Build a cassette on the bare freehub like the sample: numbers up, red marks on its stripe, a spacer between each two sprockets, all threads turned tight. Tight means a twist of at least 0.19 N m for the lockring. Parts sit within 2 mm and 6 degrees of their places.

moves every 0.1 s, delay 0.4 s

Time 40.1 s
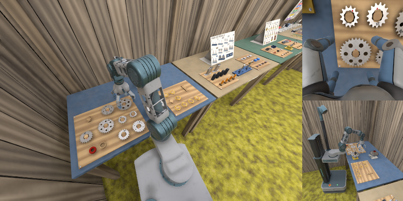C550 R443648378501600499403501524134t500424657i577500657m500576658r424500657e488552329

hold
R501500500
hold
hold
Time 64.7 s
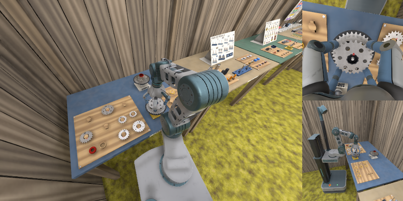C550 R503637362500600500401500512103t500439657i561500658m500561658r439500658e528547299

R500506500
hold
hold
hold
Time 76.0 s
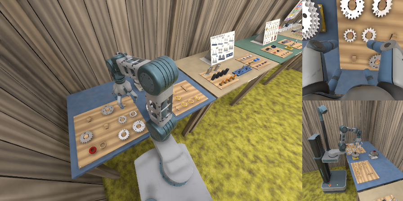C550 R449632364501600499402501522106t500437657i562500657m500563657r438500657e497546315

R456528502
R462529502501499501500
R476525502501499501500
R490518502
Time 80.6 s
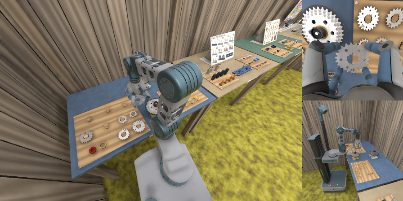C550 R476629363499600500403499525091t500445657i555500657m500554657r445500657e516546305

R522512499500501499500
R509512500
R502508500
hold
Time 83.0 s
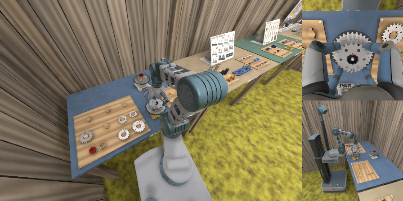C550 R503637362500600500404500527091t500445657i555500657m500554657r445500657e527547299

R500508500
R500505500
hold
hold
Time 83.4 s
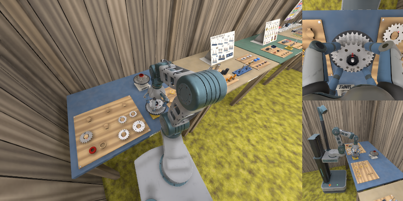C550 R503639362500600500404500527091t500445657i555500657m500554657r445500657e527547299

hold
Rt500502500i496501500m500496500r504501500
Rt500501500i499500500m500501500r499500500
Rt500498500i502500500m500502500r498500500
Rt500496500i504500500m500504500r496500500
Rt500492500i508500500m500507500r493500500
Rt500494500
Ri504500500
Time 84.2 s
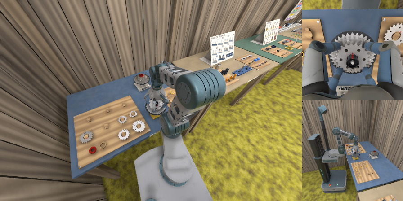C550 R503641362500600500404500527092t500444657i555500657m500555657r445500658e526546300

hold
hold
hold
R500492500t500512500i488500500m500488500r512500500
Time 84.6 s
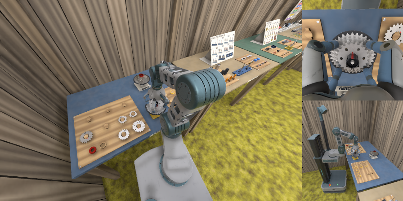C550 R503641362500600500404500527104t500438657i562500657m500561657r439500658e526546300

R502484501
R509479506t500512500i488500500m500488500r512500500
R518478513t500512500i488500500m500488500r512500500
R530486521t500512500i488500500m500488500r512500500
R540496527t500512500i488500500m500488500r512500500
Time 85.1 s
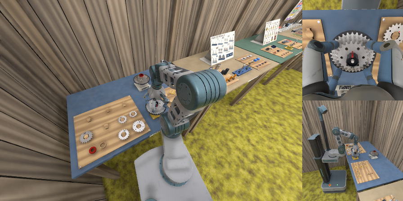C550 R503639362500600500404500527096t500443658i558500658m500558658r442500658e527547300

R544505530t500504499i493500499m500493499r507500499
R544511530t500515496i477500493m500477493r523500493
R543516530t500504499i494500498m500494498r507500498
R542520529t500512496i483500494m500483494r517500494
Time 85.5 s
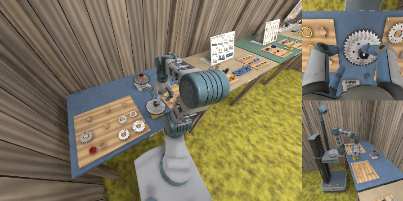C550 R513631369500600500404500527066t500458658i544500658m500544658r456500658e529546300

R541523529t500494502i508500503m500508503r492500503
R540526528
R536529525i511500504m500511504r489500504
R530531521
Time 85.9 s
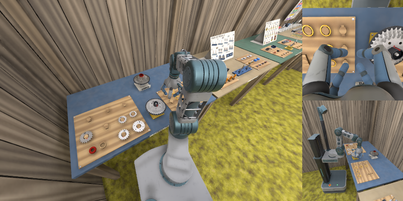C550 R532637382500600500404500527041t500469655i529500654m500529654r472500654e533545313

R518527513501499499500
R508520506
R501510502
hold
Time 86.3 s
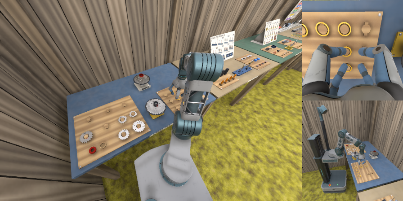C550 R548648393499600499404500527052t500464657i535500657m500535657r465500657e539548328

hold
hold
hold
R500506500
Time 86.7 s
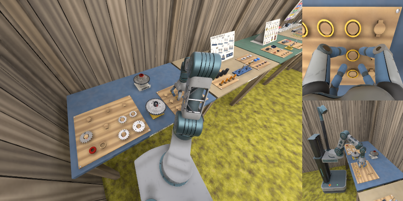C550 R552655395500600500404500526054t500463657i536500657m500536657r464500657e542551336

R499511500
R499513500
R500512500
R500507500
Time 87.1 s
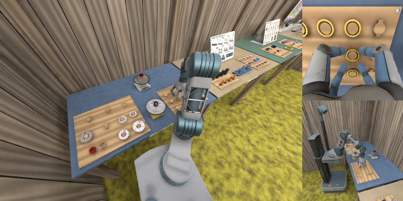C550 R551656395500600500404500527054t500463657i536500657m500536657r464500657e542551335

hold
hold
Rt500505500i495500500m500495500r506500500
Rt500511500i489500500m500489500r511500500
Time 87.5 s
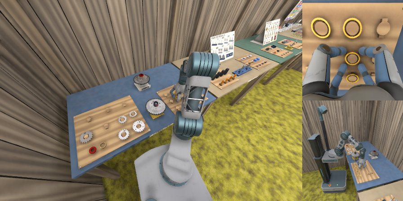C550 R551661395500600500404500526054t500463657i536500657m500536657r464500657e542552338

Rt500506500i495500500m500495500r505500500
Rt500503499i494500498m500494498r506500498
Rt500503498i493500497m500493497r507500497
hold
R500499500t500504499
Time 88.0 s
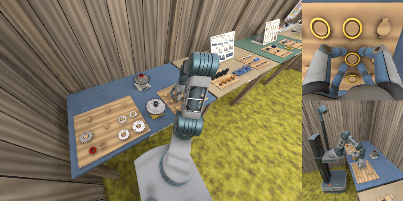C550 R551661395500600500404500527045t500468657i532500657m500532657r468500657e542552338

R500493500m500495499
R500484500
R499472499
R497463498m500494498
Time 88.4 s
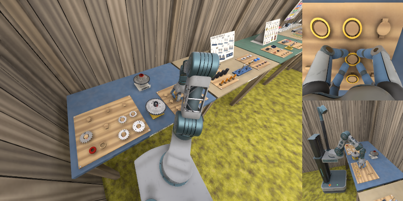C550 R551661395500600500404500527038t500471656i529500657m500528656r472500657e542552338

R489460492
R479462486
R469467479
R463473475
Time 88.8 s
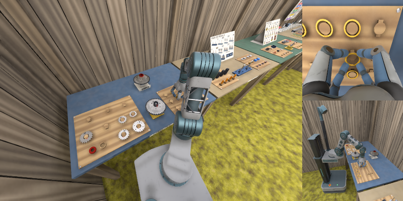C550 R551654395500600500404500527038t500472657i529500657m500529657r472500657e542551335

R460479473
R459483472499500501500
R458487471
R457491470
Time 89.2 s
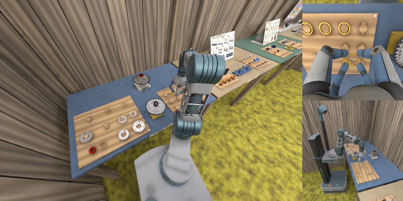C550 R543638390501600501404500527038t500472657i529500657m500529657r472500657e537547322

R456495470
R457499471
R462506474
R470511479
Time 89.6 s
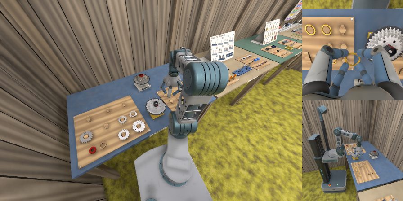C550 R526630378500600501404500527038t500472657i529500657m500529657r472500657e531545308

R482514488
R493514495
R498509499
R500503500
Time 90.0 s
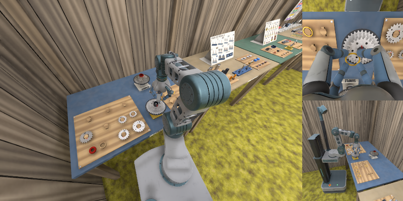C550 R508630365500600501404500527038t500472657i529500657m500528657r472500657e529547298

hold
hold
R500502500
R500503500
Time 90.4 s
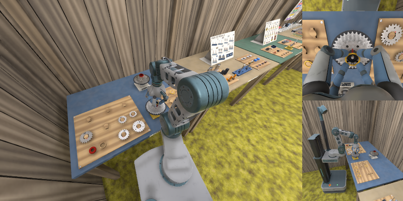C550 R503635362500600500404500527038t500472657i529500657m500528657r472500657e527547298

R501504500
R501504501
hold
R500501500
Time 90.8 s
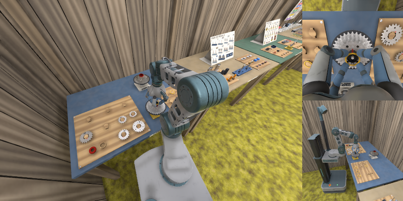C550 R503635362500600500404500527038t500472657i529500657m500528657r472500657e527547298

hold
hold
R500505500
R500508499
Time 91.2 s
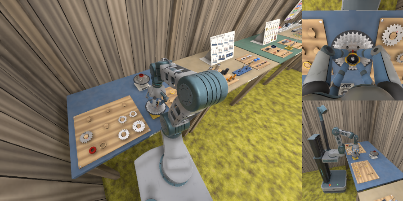C550 R503637362500600500404500527038t500472657i529500657m500528657r472500657e527547299

R500506500
R500502500
hold
hold
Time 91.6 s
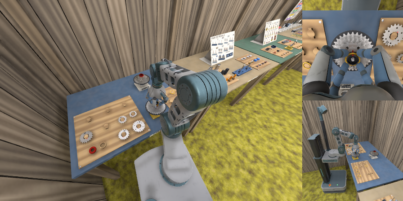C550 R503638362500600500404500527038t500472657i529500657m500528657r472500657e527547299

Rt500502499i496499499m500495498r504499499
Rt500501500i499500500m500498500r501500500
Rt500499500i501500500m500501500r499500500
Rt500497500i503500500m500503500r497500500
Rt500495500i505500500m500505500r495500500
Rt500493500i507500500m500507500r493500500
Ri505500500
hold
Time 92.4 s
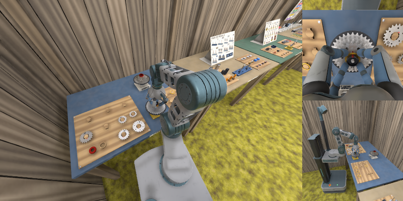C550 R503639362500600500404500527040t500471657i530500657m500530657r471500657e527547300

hold
hold
R500493500t500493500i507500500m500507500r493500500
R499484499500501500500t500481500i519500500m500519500r481500500
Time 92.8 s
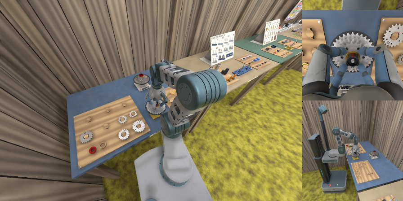C550 R503639362500600500404500527054t500463657i536500657m500536657r464500657e527547300

R494475494500502500500t500479500i521500500m500521500r479500500
R488471488500503500500t500486500i516500500
R479475478500504500500r492500500
R472484470499505500500e498508479
R467496465499505500500
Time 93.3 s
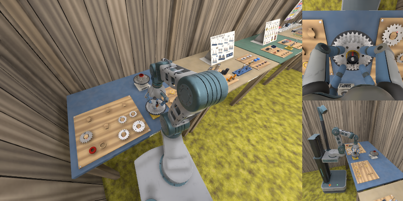C550 R503636362500600500404500527068t500456657i543500657m500543658r457500657e527547298

R465506464499505500500
R467517465499505500500
R470524469499505500500
R479524478499504500500
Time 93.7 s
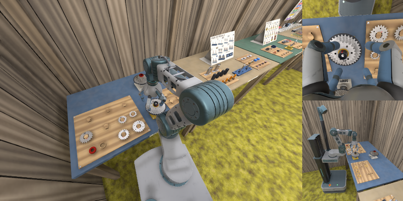C550 R494626353500600501406500533097t500442657i558500657m500558657r442500657e528550290

R488519488500503501500e506497513
R493516492500502501500e518493530
R494516493499502501500e517491535
R493517492e509492531
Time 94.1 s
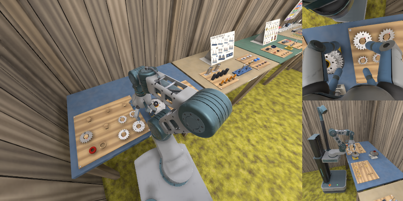C550 R480632339500600500408500540098t500442657i558500657m500559657r442500657e527552285

R492524492500502500500e500490532
R493535492500504500500e488488534
R496535495500504501500e483491526
R498525497e487496515
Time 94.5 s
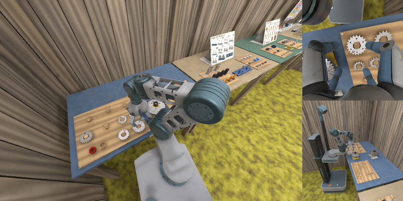C550 R476640334500600500410500544098t500442657i558500657m500559657r442500657e531550295

R500513499
hold
hold
hold
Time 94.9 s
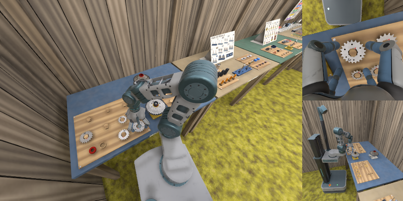C550 R473653331501600500412501548098t500442657i558500657m500559657r442500657e527546308

hold
R500505500
R500511500
R500513500
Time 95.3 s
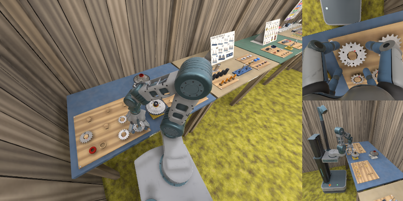C550 R473656331500600500412500548098t500442657i558500657m500559657r442500657e526546310

R501511500
R501507500
hold
hold
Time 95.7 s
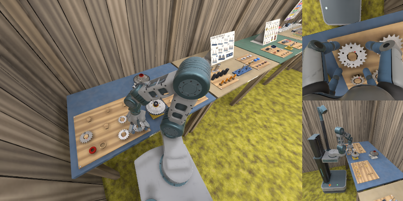C550 R473658331500600500412500548098t500442657i558500657m500559657r442500657e524545311

hold
Rt500511500i489500500m500488500r511500500
Rt500503500i495500500m500495500r505500500
Rt500506500i490500499m500491499r509500499
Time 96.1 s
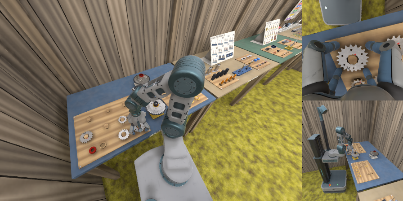C550 R473661331500600500412500548098t500442657i558500657m500559657r442500657e521545312

Rt500505500i492500499m500493499r508500499
R500496500i492500499m500492499r508500499
R500490500t500506499i492500499r508500499
R500479501e518500500
R500468501500498500500e526500499
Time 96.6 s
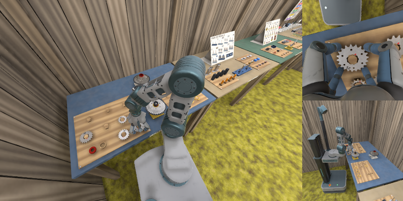C550 R473661331500600500412500548085t500448657i552500657m500552657r448500657e521545312

R505461504499493500500m500492499e528500495
R510460511499488500500e528500492
R518464519500485500500
R526471526500483500500
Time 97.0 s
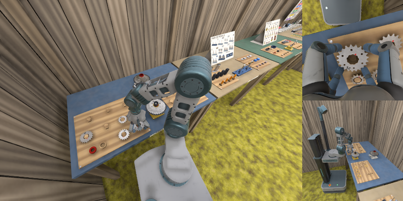C550 R473657331500600501412500548083t500449657i551500657m500551657r449500657e526545312

R530478531500482499500
R531483534500482499500
R532488535500483500500
R534493536501483500500
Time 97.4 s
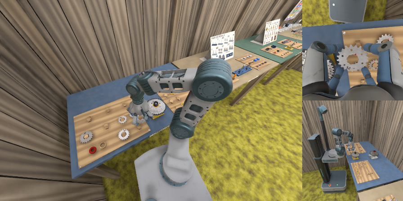C550 R479639337499600500405499531083t500449657i551500657m500551657r449500657e538546308

R531498533501484499500
R526503527501487499500
R517507519501491499500
R509509510501495500500
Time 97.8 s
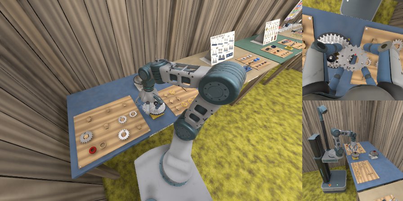C550 R493632351499600499400499505083t500449657i551500657m500551657r449500657e544546305

R503508503
hold
R500501500
R499500500
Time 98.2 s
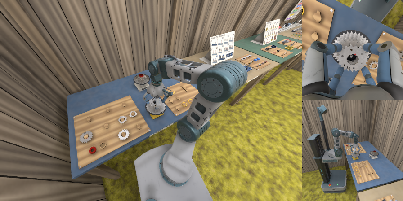C550 R502634362500600500401500487083t500449657i551500657m500551657r449500657e544545307

Rt500504500i492501499r507501499
Ri492501499r507501499
R500500500i492501499r507501499
R500502500i493501499r507501499
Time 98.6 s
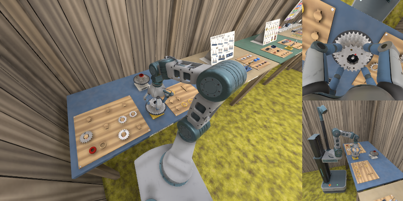C550 R503635362500600500401500486083t500449657i551500657m500551657r449500657e544545307

R501503500i493501499r507501499
R501504500500499500500i493501499r507501499
R500503500i492502499r507502499
R500502500i492502499r507502499
Ri493502499r507502499
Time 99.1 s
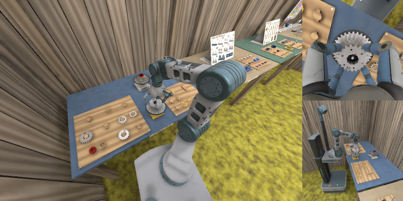C550 R503636362500600500401500486083t500449657i551500657m500551657r449500657e543545308

R500500500i493502499r507502499
Ri493502499r507502499
R500500500i492502499r507502499
R500503500i492502499r507502499
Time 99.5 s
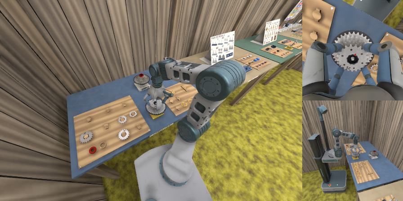C550 R503637362500600500401500485083t500449657i551500657m500551657r449500657e543545308

R500506500i493502499r507502499
R500507500i493502499r507502499
R500507500i493502499r507502499
Ri492502499r507502499
Ri492502499r507502499
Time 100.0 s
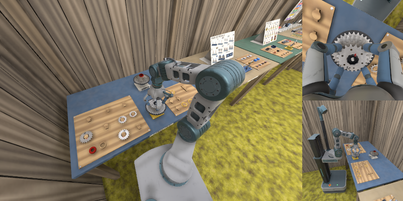C550 R503638362500600500401500486083t500449657i551500657m500551657r449500657e543545308

R500500500i493502499r507502499
Ri493502499r507502499
Rt500503499i494501499m500494499r505501499
Rt500501500i498500500m500498500r502500500
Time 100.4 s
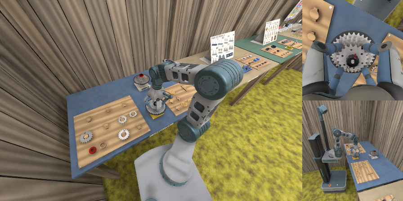C550 R503640362500600500401500485083t500449657i551500657m500551657r449500657e542545309

Rt500499500i501500500m500501500r499500500
Rt500497500i503500500m500503500r497500500
Rt500495500i505500500m500505500r495500500
Rt500493500i507500500m500507500r493500500
Rt500495500
Ri503500500m500503500r497500500
hold
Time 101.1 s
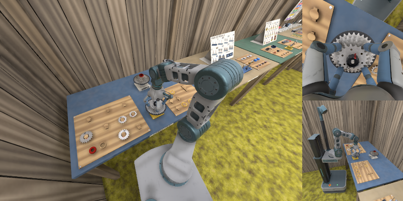C550 R503640362500600500401500486087t500447657i553500657m500553657r447500657e542545309

hold
R500493500t500512500i488500500m500488500r512500500
R501484500
R504477501500502500500t500512500i488500500m500488500r512500500
R509473503500504500500t500512500i488500500m500488500r512500500
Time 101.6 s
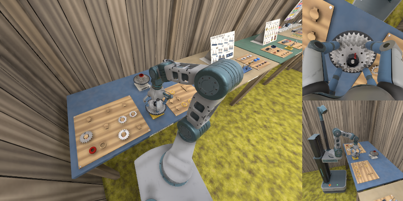C550 R503640362500600500401500486098t500441657i558500657m500559657r441500657e542545309

R522479506499506500500t500508500i492500500m500492500r508500500
R535488509499507500500t500508498i487500497m500487497r513500497
R544499512500507499500t500504500i496500500m500496500r504500500
R548507513500508499500t500508498i489500497m500488497r511500497
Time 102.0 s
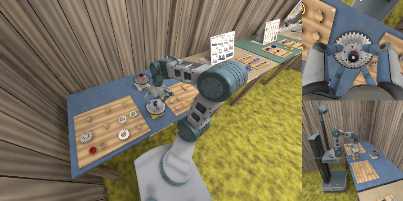C550 R504634362500600501401500487076t500453657i548500657m500548657r452500657e544545307

R548513513500509500500t500517494i476500490m500475490r525500490
R548517513500509500500t500503499i496500499m500495499r505500499
R547520513500508499500t500493503i508500504m500509504r492500504
R545522513501508499500m500516506e511502512
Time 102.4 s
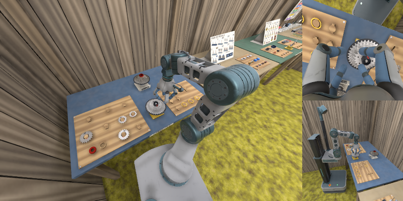C550 R520629367500600500400500498054t500463657i536500656m500536656r464500656e548545303

R544524512501509499500r490500503
R543527511501509500500i504500501r496500501
R537530511501508500500
R531530509500507499500
